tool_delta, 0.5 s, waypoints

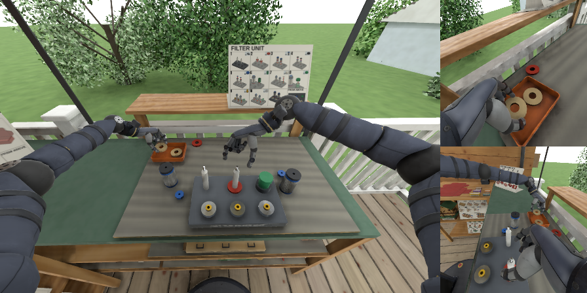R 57 362 335, -22 84 -50, -92 0 39, 46, tips 15 5 125, 15 88 126, 6 43 74, -10 40 66, -21 39 59. L -301 499 559, 36 92 -15, -39 0 -92, 34, tips 17 -12 124, 15 -79 126, 6 -45 63, -10 -43 56, -22 -41 51. Base. Head 3 42. Camera 1410, 0 67 74, 100 0 0

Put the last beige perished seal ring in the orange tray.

R500500499500500500501t501500500i500501500m500500500r500500500l500500499 L485501531500500500484t501488499i501512499m500500500r500500500l500500500 B500500499
